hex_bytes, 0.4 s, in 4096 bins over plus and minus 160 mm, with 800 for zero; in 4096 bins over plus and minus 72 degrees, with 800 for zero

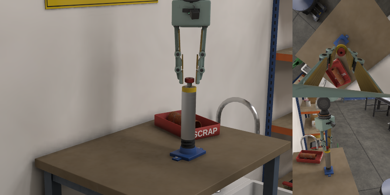R 140 306 1543, 0 100 0, -100 0 7, 39. Camera 577, 0 24 97, 100 0 0

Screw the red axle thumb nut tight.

80080080080280043FC6C
